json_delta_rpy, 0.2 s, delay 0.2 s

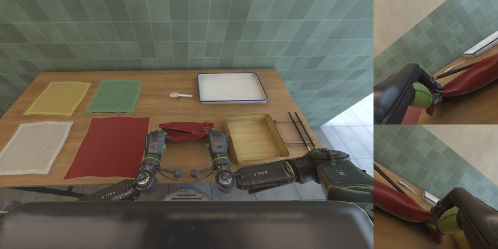R 387 -96 41, 71 10 -70, 70 1 71, 1, tips 20 31 126, 25 49 125, 4 45 123, -10 43 56, -22 42 51. L 383 100 41, 69 -8 -72, -72 0 -69, 0, tips 15 -38 124, 25 -49 125, 4 -48 125, -10 -43 56, -22 -42 51. Base. Head 0 57. Camera 91 0 586, 54 0 -84, 0 -100 0

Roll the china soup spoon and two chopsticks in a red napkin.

{"right": {"position": {"x": -3.6, "y": 0.0, "z": -2.0}}, "left": {"position": {"x": -3.7, "y": -0.2, "z": -2.6}, "grip": 0.01}}
